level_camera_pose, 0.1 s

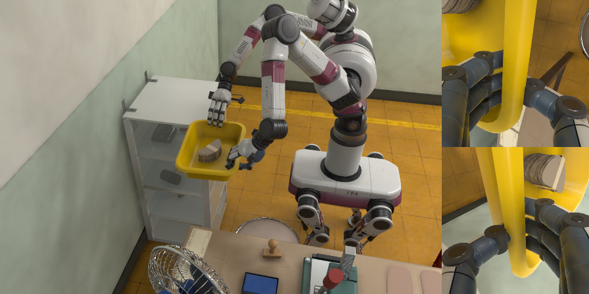R -37 950 1330, -24 60 -76, -10 -79 -60, 0, tips 0 -5 142, 23 9 146, 0 12 146, -23 14 146. L 36 961 1075, -52 84 16, 83 55 -14, 0, tips 0 3 142, 23 -11 146, 0 -12 144, -23 -15 145. Camera 1882, -1 63 78, 100 2 0
R491738582476560424490421440000t500500500i500500500m500500500r500500500 L509740519448584516583555486000t500500500i500500500m500500500r500500500

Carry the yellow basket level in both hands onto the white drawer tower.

R485727591475559424490420441000t500523485i500482490m500484493r500486494 L503730527448584517582555485000t500478486i500520491m500512495r500513495
